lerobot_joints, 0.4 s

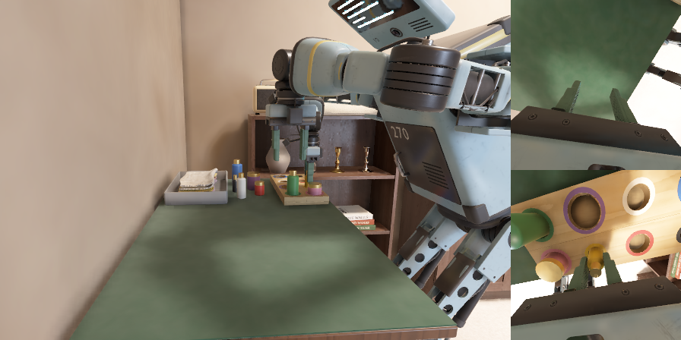R joints 129 53 -122 134 80 -69 82, 353 -225 64, -1 0 -100, 0 -100 0, 27. L joints 119 35 -82 102 -86 98 -17, 498 153 212, 0 -1 -100, -99 -10 0, 55. Torso joints 406. Base. Camera 643 916 338, -8 -98 -21, -100 8 0
{"right_j1.pos": 128.7, "right_j2.pos": 52.7, "right_j3.pos": -122.3, "right_j4.pos": 134.3, "right_j5.pos": 79.5, "right_j6.pos": -68.9, "right_j7.pos": 81.6, "right_grip.pos": 24, "left_j1.pos": 119.1, "left_j2.pos": 35.5, "left_j3.pos": -82.5, "left_j4.pos": 101.8, "left_j5.pos": -86.0, "left_j6.pos": 98.1, "left_j7.pos": -17.5, "left_grip.pos": 50, "t1.pos": 406.2, "forward.pos": 0.0, "left.pos": 0.0, "turn_left.pos": 0.0}

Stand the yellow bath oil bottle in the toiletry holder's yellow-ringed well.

{"right_j1.pos": 127.3, "right_j2.pos": 52.4, "right_j3.pos": -122.8, "right_j4.pos": 133.7, "right_j5.pos": 77.9, "right_j6.pos": -68.2, "right_j7.pos": 81.9, "right_grip.pos": 22, "left_j1.pos": 119.1, "left_j2.pos": 35.4, "left_j3.pos": -82.5, "left_j4.pos": 101.6, "left_j5.pos": -86.0, "left_j6.pos": 98.1, "left_j7.pos": -17.5, "left_grip.pos": 50, "t1.pos": 406.2, "forward.pos": 0.1, "left.pos": -0.1, "turn_left.pos": 0.0}
